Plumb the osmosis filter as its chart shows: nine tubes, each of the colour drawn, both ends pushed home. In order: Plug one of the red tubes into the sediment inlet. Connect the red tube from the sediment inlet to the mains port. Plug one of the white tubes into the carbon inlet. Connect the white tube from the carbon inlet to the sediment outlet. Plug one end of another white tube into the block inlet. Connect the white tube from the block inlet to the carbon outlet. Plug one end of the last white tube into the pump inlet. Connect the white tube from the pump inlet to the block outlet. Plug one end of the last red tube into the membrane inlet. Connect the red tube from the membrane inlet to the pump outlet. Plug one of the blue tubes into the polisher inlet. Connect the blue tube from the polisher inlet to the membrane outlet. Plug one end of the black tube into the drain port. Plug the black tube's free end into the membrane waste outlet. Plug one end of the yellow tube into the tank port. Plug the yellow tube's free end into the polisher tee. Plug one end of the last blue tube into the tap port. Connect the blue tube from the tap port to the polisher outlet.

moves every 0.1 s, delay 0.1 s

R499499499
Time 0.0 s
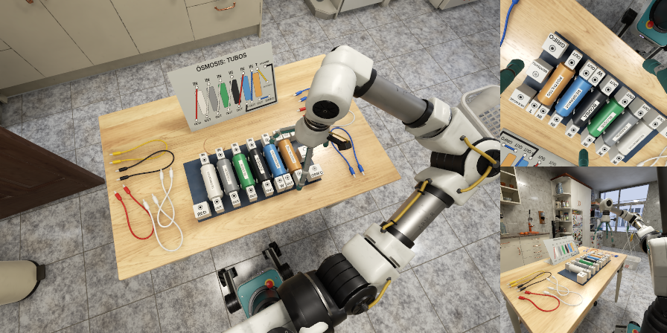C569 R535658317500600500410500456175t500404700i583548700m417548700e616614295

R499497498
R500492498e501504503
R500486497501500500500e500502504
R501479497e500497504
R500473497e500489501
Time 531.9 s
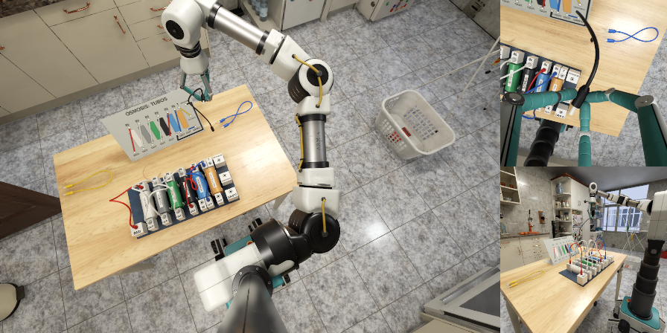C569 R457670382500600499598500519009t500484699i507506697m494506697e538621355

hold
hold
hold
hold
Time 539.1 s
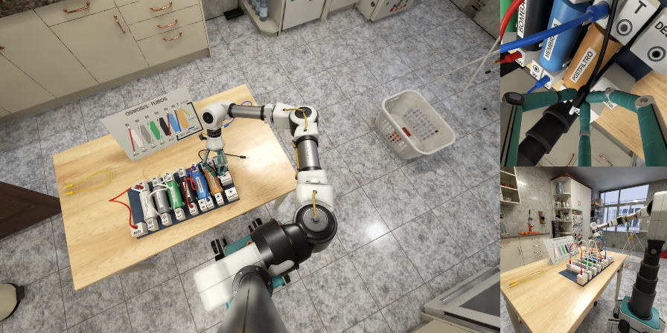C569 R459754336499579439589528535009t500484699i507506697m494506697e544677356

R491518493493499501500
R494513496
R496508497498500500500
R498504498
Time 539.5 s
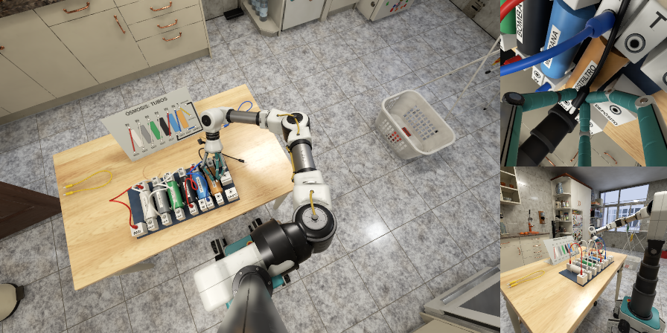C569 R457759334499575434589531534009t500484699i506506696m494506697e540682355

hold
Rt500519494i489492495m512491494
hold
hold
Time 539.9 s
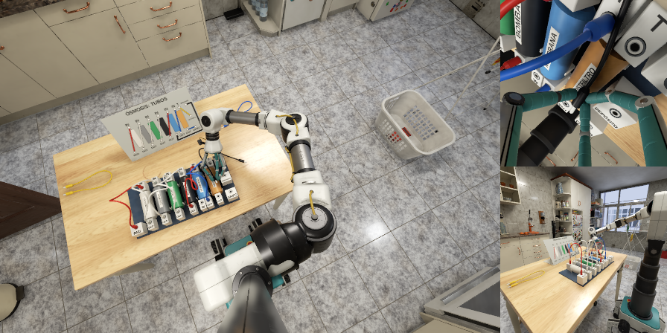C569 R457760334499575434589531534008t500485699i504507696m495507697e539682355

Rt500517494i491489495m510488494
hold
R500499500
Ri492488495
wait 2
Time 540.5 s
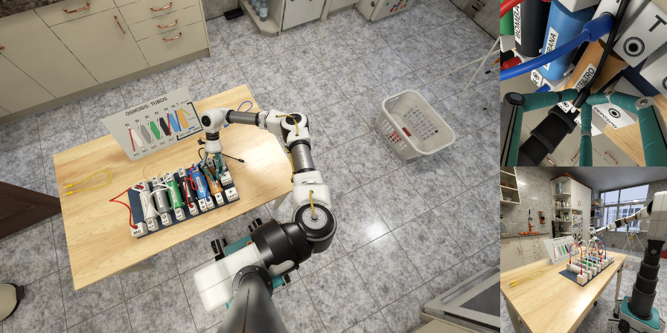C569 R457760334499575434589531534008t500485699i505507696m495507696e539682355

R498504499
R497508499501499500500i492487495m509487495
R496509498
R497506498
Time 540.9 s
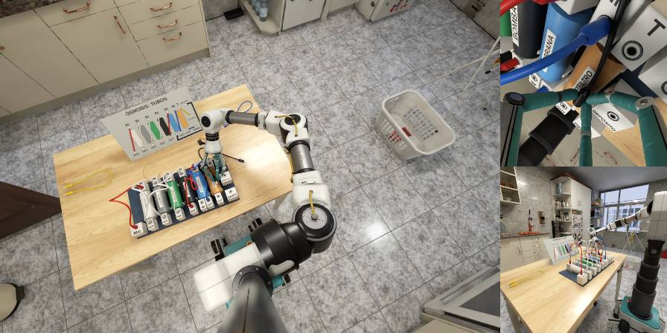C569 R457761334500575434589531535008t500485699i505507696m496507696e539683355

R499500498
R501495499
R502485501501500502500t500518494i494487495
R504475502503500506500
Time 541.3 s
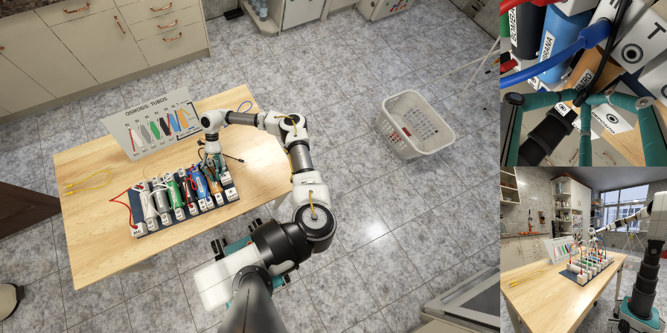C569 R456762334500575434588531535008t500485699i504507696m495507697e538683355

R505469505507499512500
R506471507511498519500
R506477509514496523500m507488495
R505483510516496525500
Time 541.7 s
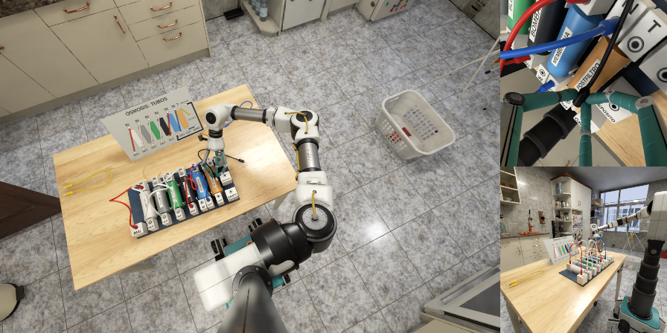C569 R458753337489580441583540539008t500485699i505507696m496506696e548679356

R505489511517495525500
R505492512518495525500e551495488
R505495512520495524500
R505497512521496523500
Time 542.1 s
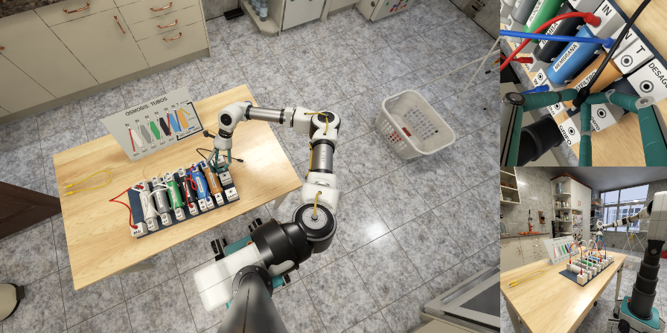C569 R458750342468584456566553553008t500485699i505507696m496506696e564677353

R505498512522496522500i494486496m506488496
R505499513523495521500
R504500513525495520500
R504501512526496519500
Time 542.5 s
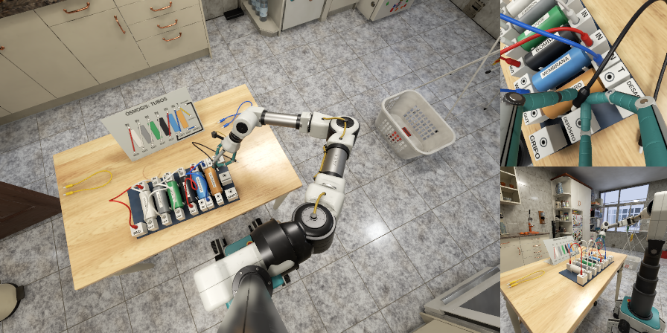C569 R458750348449582476549551570008t500485699i505506696m496506696e579676347

R504501512526497518500
R504501511527497516500
R503502511528497515500
R503502510528498514500
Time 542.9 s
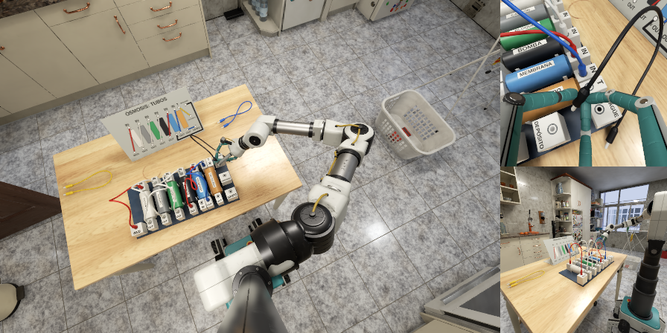C569 R458750354433574498537536586008t500485699i505506696m495506696e590677341

R503503509529499513500
R503504508528499512500
R501504505524499509500i494485495m505488497
R500504503519500507500
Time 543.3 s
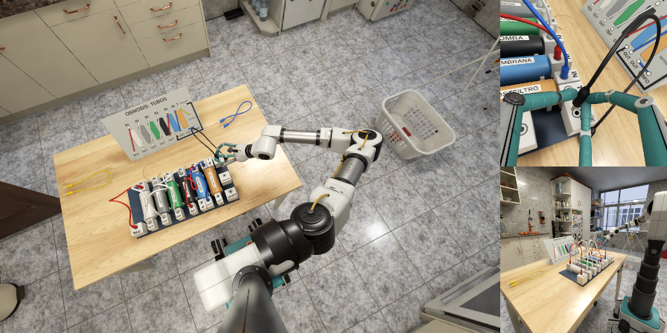C569 R458751360423561519532511594008t500485699i505506696m496506696e597678335

R499503501512500504500
hold
hold
hold
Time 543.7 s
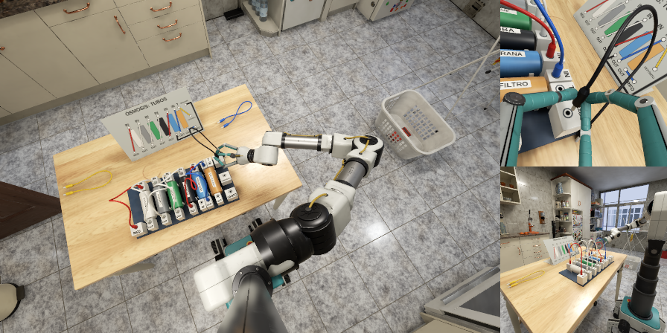C569 R458751361420554527532500595008t500484699i505506696m496506697e599682332

hold
Rm504488497
R500500498t500523491i491483493m507486495
R500506498499500500500t500525490i489482491m509484493
R500512497498501500500t500524491i488481491m510484493
